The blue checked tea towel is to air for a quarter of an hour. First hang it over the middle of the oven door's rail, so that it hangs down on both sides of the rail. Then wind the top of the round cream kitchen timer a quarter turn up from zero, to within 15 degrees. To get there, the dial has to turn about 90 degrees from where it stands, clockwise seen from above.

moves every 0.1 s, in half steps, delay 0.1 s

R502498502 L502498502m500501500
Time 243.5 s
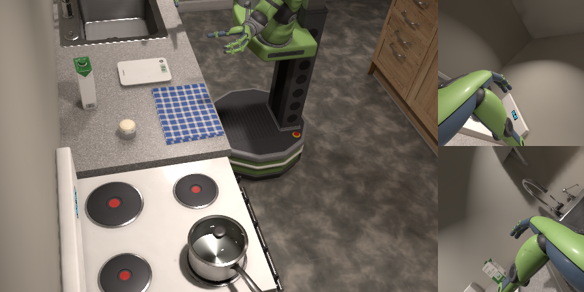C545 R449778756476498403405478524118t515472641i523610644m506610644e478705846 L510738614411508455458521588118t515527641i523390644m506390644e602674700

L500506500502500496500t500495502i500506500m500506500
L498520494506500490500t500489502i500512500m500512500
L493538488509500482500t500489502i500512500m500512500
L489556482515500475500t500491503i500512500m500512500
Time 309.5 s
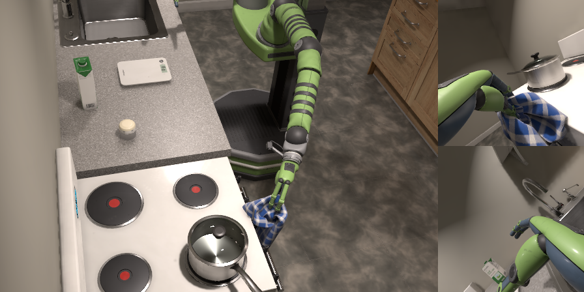C545 R449778756476498403405478524118t515472641i523610644m506610644e478705846 L563814494477581447510557582005t513472647i525456646m506448644e597753632

L577532531499502480500
L580536533499504480500
L574550533499504480500
L571564531497504482500
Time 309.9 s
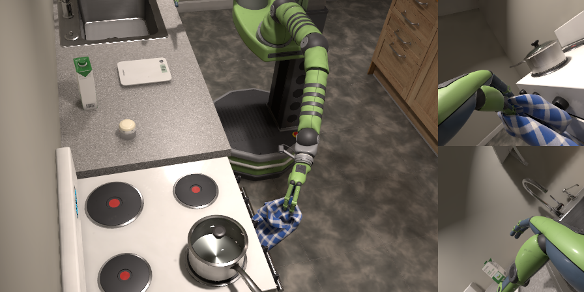C545 R449778756476498403405478524118t515472641i523610644m506610644e478705846 L577822498486583446518556581005t513472647i525456646m506448644e602750634

L561576529497502484500
L559584529497502484500
L553586528497502484500
L549592528499502486500
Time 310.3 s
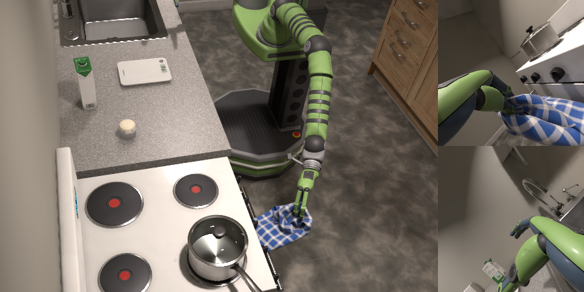C545 R449778756476498403405478524118t515472641i523610644m506610644e478705846 L590838504495583445526555580005t513472647i525456646m506448644e606754634

L537594524497502488500
L523600523497502488500
L507602520498502490500
L497604516498500490500
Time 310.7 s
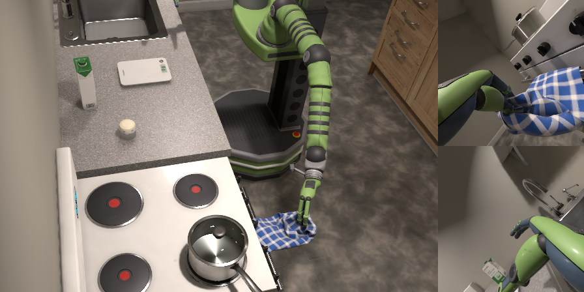C545 R449778756476498403405478524118t515472641i523610644m506610644e478705846 L595854507499583444530554579005t513472647i525456646m506448644e607762633

L491604514496500492500
L485602515496500492500
L478592511
L474580507
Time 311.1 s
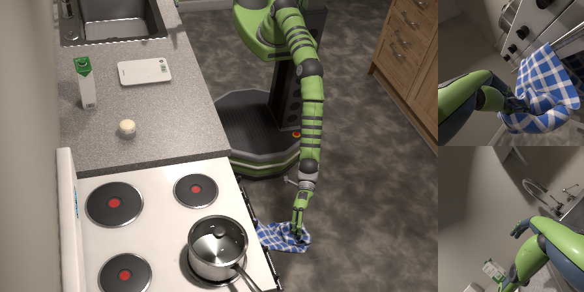C545 R449778756476498403405478524118t515472641i523610644m506610644e478705846 L593873509503582442533554578005t513472647i525456646m506448644e603777633

L472566505
L470556505
L476540503
L484528503
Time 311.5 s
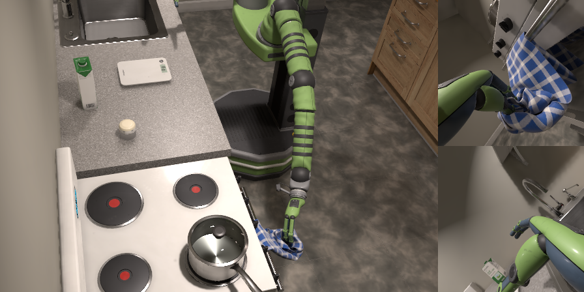C545 R449778756476498403405478524118t515472641i523610644m506610644e478705846 L588886510504581442533554578005t513472647i525456646m506448644e599792635

L490514502
hold
L500498502
hold
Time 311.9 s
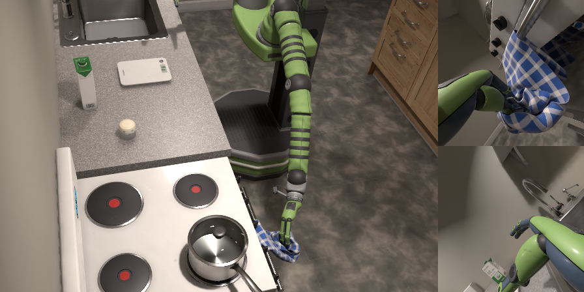C545 R449778756476498403405478524118t515472641i523610644m506610644e478705846 L586889510504581442533554577005t513472647i525456646m506448644e596798636

hold
hold
hold
hold
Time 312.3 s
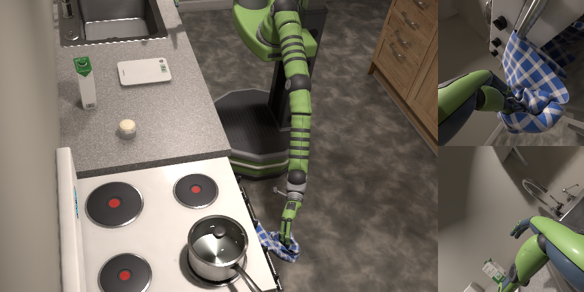C545 R449778756476498403405478524118t515472641i523610644m506610644e478705846 L586889510504581442533554577005t513472647i525456646m506448644e596798636

L502498500
hold
hold
hold
